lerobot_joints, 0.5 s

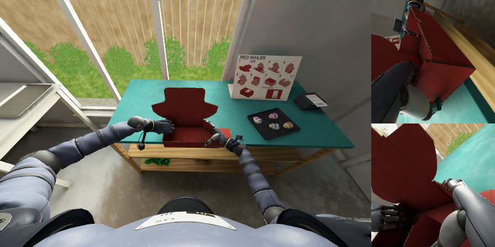R joints 3 16 -9 77 111 -47 -16, 509 -92 848, 0 100 -10, 100 0 2, 96, tips 15 -36 106, 21 129 107, 4 130 108, -13 131 104, -28 117 91. L joints 44 44 -70 97 -112 35 123, 531 113 832, 48 -2 -88, 1 100 -1, 15, tips 17 -32 123, 21 -62 124, 4 -63 124, -12 -64 121, -28 -66 109. Torso joints 745. Base. Head 0 53. Camera 119 1 1449, 61 0 -79, 0 -100 0
{"right_j1.pos": 3.3, "right_j2.pos": 15.5, "right_j3.pos": -9.2, "right_j4.pos": 77.5, "right_j5.pos": 111.1, "right_j6.pos": -47.4, "right_j7.pos": -15.6, "right_grip.pos": 100, "right_thumb_x.pos": 15.0, "right_thumb_y.pos": -36.5, "right_thumb_z.pos": 106.0, "right_index_x.pos": 21.2, "right_index_y.pos": 129.2, "right_index_z.pos": 106.9, "right_middle_x.pos": 4.0, "right_middle_y.pos": 130.2, "right_middle_z.pos": 108.2, "right_ring_x.pos": -12.7, "right_ring_y.pos": 130.9, "right_ring_z.pos": 104.3, "right_little_x.pos": -28.0, "right_little_y.pos": 117.1, "right_little_z.pos": 90.5, "left_j1.pos": 44.0, "left_j2.pos": 44.1, "left_j3.pos": -70.0, "left_j4.pos": 97.0, "left_j5.pos": -112.1, "left_j6.pos": 35.2, "left_j7.pos": 123.4, "left_grip.pos": 16, "left_thumb_x.pos": 16.7, "left_thumb_y.pos": -32.5, "left_thumb_z.pos": 122.7, "left_index_x.pos": 20.5, "left_index_y.pos": -61.5, "left_index_z.pos": 123.8, "left_middle_x.pos": 4.1, "left_middle_y.pos": -63.4, "left_middle_z.pos": 123.8, "left_ring_x.pos": -12.0, "left_ring_y.pos": -64.4, "left_ring_z.pos": 120.7, "left_little_x.pos": -27.9, "left_little_y.pos": -65.6, "left_little_z.pos": 108.6, "t1.pos": 745.5, "forward.pos": 0.0, "left.pos": 0.0, "turn_left.pos": 0.0, "pan.pos": 0.0, "tilt.pos": 52.8}

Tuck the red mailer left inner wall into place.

{"right_j1.pos": 4.4, "right_j2.pos": 13.1, "right_j3.pos": -8.2, "right_j4.pos": 70.7, "right_j5.pos": 115.0, "right_j6.pos": -51.4, "right_j7.pos": -17.1, "right_grip.pos": 100, "right_thumb_x.pos": 15.4, "right_thumb_y.pos": -35.6, "right_thumb_z.pos": 106.7, "right_index_x.pos": 20.9, "right_index_y.pos": 127.3, "right_index_z.pos": 108.9, "right_middle_x.pos": 4.0, "right_middle_y.pos": 130.1, "right_middle_z.pos": 108.2, "right_ring_x.pos": -12.7, "right_ring_y.pos": 130.7, "right_ring_z.pos": 104.4, "right_little_x.pos": -32.1, "right_little_y.pos": 116.1, "right_little_z.pos": 91.5, "left_j1.pos": 41.9, "left_j2.pos": 42.5, "left_j3.pos": -70.4, "left_j4.pos": 93.7, "left_j5.pos": -114.7, "left_j6.pos": 30.7, "left_j7.pos": 120.8, "left_grip.pos": 0, "left_thumb_x.pos": 14.6, "left_thumb_y.pos": -37.4, "left_thumb_z.pos": 120.5, "left_index_x.pos": 20.5, "left_index_y.pos": -60.7, "left_index_z.pos": 123.8, "left_middle_x.pos": 4.1, "left_middle_y.pos": -64.1, "left_middle_z.pos": 123.9, "left_ring_x.pos": -12.0, "left_ring_y.pos": -64.5, "left_ring_z.pos": 120.7, "left_little_x.pos": -28.0, "left_little_y.pos": -65.6, "left_little_z.pos": 108.5, "t1.pos": 744.1, "forward.pos": 0.0, "left.pos": 0.0, "turn_left.pos": 0.0, "pan.pos": 0.0, "tilt.pos": 52.8}
